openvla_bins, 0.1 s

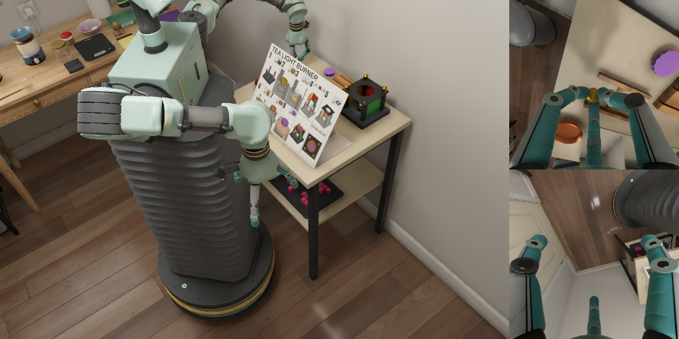R 19 58 1071, 10 65 75, 22 -75 63, 142, tips 0 -82 147, 71 41 147, -71 41 147. L 190 -492 1959, 10 65 75, 99 -4 -10, 13, tips 0 14 147, 14 -8 146, -12 -7 146. Base. Camera 1235, -10 -65 -75

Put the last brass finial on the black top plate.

128 128 128 128 128 128 255 128 128 128 128 128 128 128 128 128 137 135 113 125 109 107 0 128 128 128 128 128 128 129 128 127 128 128 128
